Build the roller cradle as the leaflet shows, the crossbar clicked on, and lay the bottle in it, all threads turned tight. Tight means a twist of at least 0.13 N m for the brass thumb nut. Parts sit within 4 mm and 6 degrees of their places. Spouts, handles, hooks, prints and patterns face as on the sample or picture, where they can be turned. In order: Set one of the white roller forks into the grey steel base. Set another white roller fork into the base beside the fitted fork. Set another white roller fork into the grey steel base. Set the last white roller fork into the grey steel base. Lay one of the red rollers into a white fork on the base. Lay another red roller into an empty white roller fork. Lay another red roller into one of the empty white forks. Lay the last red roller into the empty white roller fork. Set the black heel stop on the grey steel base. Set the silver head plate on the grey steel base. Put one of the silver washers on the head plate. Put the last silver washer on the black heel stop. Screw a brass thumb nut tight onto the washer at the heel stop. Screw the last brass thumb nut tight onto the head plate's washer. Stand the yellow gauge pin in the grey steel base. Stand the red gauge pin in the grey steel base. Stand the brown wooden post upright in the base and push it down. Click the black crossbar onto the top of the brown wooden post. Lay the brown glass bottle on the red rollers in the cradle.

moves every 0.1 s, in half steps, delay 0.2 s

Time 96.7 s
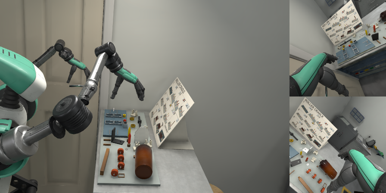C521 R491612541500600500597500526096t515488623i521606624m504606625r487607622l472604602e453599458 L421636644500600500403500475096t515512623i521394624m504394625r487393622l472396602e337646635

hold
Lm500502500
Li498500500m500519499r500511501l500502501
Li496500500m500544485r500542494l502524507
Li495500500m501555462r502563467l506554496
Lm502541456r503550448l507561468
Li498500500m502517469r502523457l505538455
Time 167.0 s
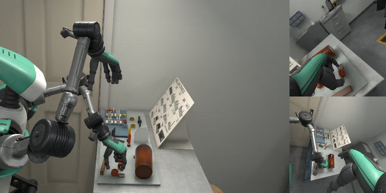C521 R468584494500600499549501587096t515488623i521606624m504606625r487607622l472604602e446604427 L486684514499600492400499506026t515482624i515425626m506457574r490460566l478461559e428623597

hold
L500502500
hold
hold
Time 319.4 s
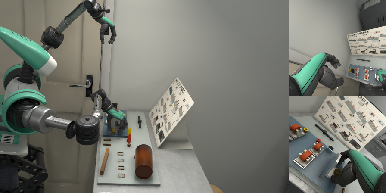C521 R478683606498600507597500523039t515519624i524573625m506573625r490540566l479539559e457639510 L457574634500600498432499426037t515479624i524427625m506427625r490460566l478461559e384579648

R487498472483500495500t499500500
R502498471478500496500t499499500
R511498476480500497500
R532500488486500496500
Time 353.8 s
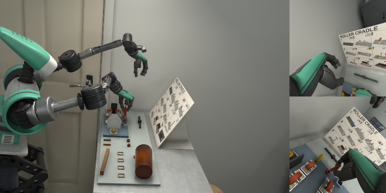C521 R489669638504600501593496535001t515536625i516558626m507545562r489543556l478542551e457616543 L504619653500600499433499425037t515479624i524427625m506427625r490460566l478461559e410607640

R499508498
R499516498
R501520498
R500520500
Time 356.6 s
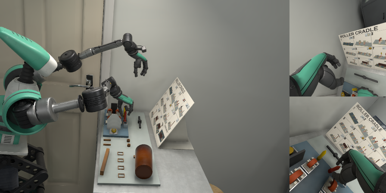C521 R489675638504600501593496535014t515527625i515567626m506544573r490541565l479538559e458619543 L504619653500600499433499425037t515479624i524427625m506427625r490460566l478461559e410607640

hold
R498498499
R498488499e497490497
R500478500e495486496
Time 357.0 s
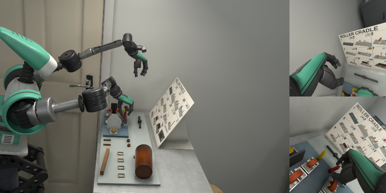C521 R489675638504600501593496535014t515527625i515567626m506544574r490540566l479539560e458619543 L504619653500600499433499425037t515479624i524427625m506427625r490460566l478461559e410607640

R499472502e493486502
R499474504
R499484502
hold
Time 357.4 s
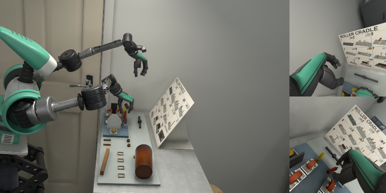C521 R489670638504600501594496535014t515527625i515567626m506544574r490540566l479539560e457617543 L504620653500600499433499425037t515479624i524427625m506427625r490460566l478461559e410607641

hold
hold
Rt500499500i500501500m500500501
Rt500491502i500511502m499501512
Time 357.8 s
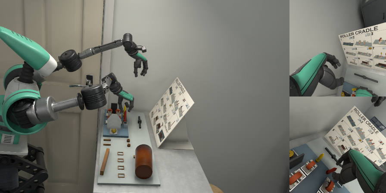C521 R489670638504600501593496535014t515527625i515567626m506544574r490540566l479539560e457616543 L504619653500600499433499425037t515479624i524427625m506427625r490460566l478461559e410607641

Rt500477502i504525502m498509532
Rt500468499i507532499m498537546
Rt500471496i507525496m500557537
Ri506514496m502546517
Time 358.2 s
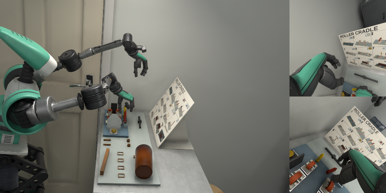C521 R489670638504600501593496535053t515506627i518592628m504554608r490540566l479539560e457616543 L504619653500600499433499425037t515479624i524427625m506427625r490460566l478461559e410607641

Rm502528502
Rm501512499
hold
R498496499t500509502i500500499m500496500
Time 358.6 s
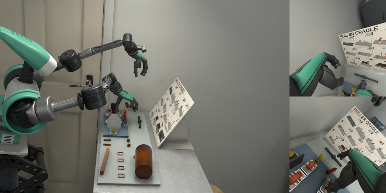C521 R489670638504600501593496535096t515488623i524601626m506604625r490540566l479539560e457616543 L504619653500600499433499425037t515479624i524427625m506427625r490460566l478461559e410607641

R498486499t500514502i500494500m500488500
R499474498t500517501i500492499m500488500
R498452485498502499500t500512500i500493499m500488500
R496438468494504498500t500511500i500492499m500488500
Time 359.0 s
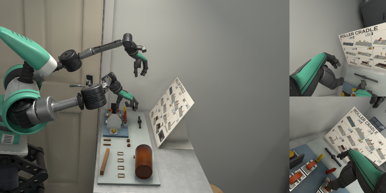C521 R489667638504600501593496535079t515501625i523595626m506595625r490540566l479539560e456616542 L504620653500600499433499425037t515479624i524427625m506427625r490460566l478461559e410607641

R492444438492508498500t500512500i500489500m500488500e491470458
R487464411488512497500t500514500i500488500m500488500e490472439
R485482396486512496500i500488500m500488500e490480429
R484494392484512498500t500509500i500488500m500488500e489488426
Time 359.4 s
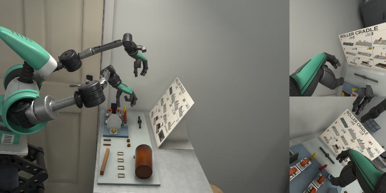C521 R487657626506600496595496530050t515516625i523582625m506580625r490540566l479539560e454610534 L504620654500600498433499425037t515479624i524427625m506427625r490460566l478461559e410607641

R485498390484514498500t500502500i500490500m500495500e487492426
R485502390484514498500t500502500i500495500m500496500e487500428
R485498390484514498500t501502500e481498426
R485502388484514500500t501507498i500498499m500496499r500500498l500500498
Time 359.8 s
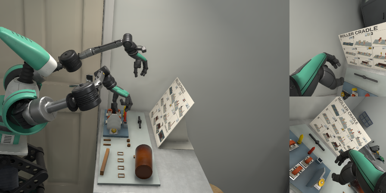C521 R483656603507599485597496522033t515523625i523570625m506570625r490540566l479539560e451608518 L504619653500600499433499425037t515479624i524427625m506427625r490460566l478461559e410606641

R485502388483514502500t500501500i500499500m500499500r501500500l501500500
R485500390483514502500r500500501
R485500390484514500500r500500501l500500501
R485502390484514500500m500501500e468522429
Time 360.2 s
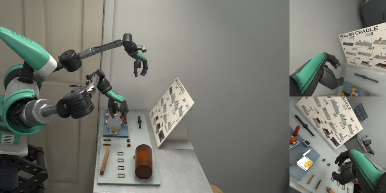C521 R480656580505597474599498513028t515526624i523569625m506568625r490540566l479539559e446611503 L504619653500600499433499425037t515479624i524427625m506427625r490460566l478461559e410607641

R486504391483514502500e467528433
R487510395483514502500e466532437
R488528408485512500500
R490546423487510501500
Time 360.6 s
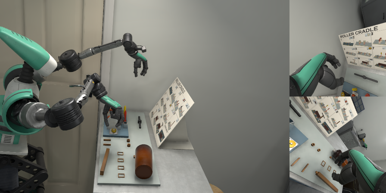C521 R476657557502593464600499503030t515525625i523569625m506569625r490540566l478539560e439617489 L504619653500600499433499425037t515479624i524427625m506427625r490460566l478461559e410607641

R493560444491506502500
R495564465493504502500
R497564481
R498562491498502499500
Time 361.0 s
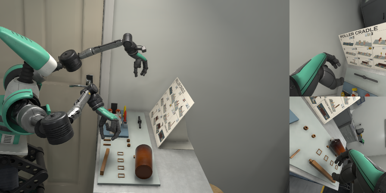C521 R474668545499591458600500498030t515525625i523569625m506569625r490540566l478539560e434626481 L504619653500600499433499425037t515479624i524427625m506427625r490460566l478461559e410607641

R499548496
R499534498
R498516499
hold
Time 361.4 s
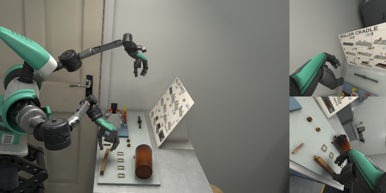C521 R474678543499590457600500497030t515525625i523569625m506569625r490540566l478539560e434630480 L504619653500600499433499425037t515479624i524427625m506427625r490460566l478461559e410607641

hold
hold
R500500500
hold
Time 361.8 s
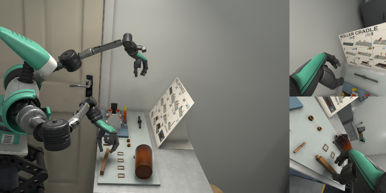C521 R474679543499590457600500497030t515525625i523569625m506569625r490540566l478539560e434630480 L504619653500600499433499425037t515479624i524427625m506427625r490460566l478461559e410607641

hold
hold
R500508500
R502518499
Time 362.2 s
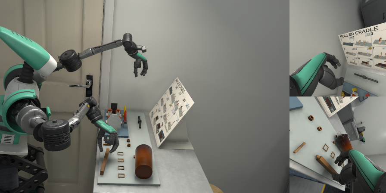C521 R474679543499591457600500497030t515525625i523569625m506569625r490540566l478539560e434630480 L504619653500600499433499425037t515479624i524427625m506427625r490460566l478461559e410607641

R502532499499500502500
R501538498
R500532500
R498522499e499500502
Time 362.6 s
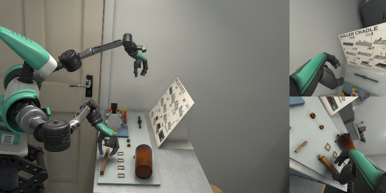C521 R474685543498590457600501497030t515525625i523569625m506569625r490540566l478539560e435632480 L504619653500600499433499425037t515479624i524427625m506427625r490460566l478461559e410607641

Re499494502
hold
hold
R500502500
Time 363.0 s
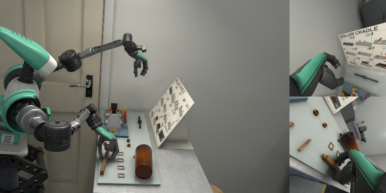C521 R474688543498590457600500497030t515525625i523569625m506569625r490540566l478539560e435631480 L504619653500600499433499425037t515479624i524427625m506427625r490460566l478461559e410607641

Rt500503500i501497500m500498500
Rt500506500i501495500m500495500
hold
Rt500505500i500494500m500495500
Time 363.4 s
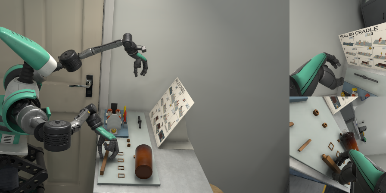C521 R474688543499590457600500497026t515527625i523568626m506567625r490540566l478539560e435631480 L504619653500600499433499425037t515479624i524427625m506427625r490460566l478461559e410607641

Rt500504500i500493500m500495500
Rt500505500i500493499m500495500
Rt500505500i500491499m500495500
Rt500500499i500490499m501500500
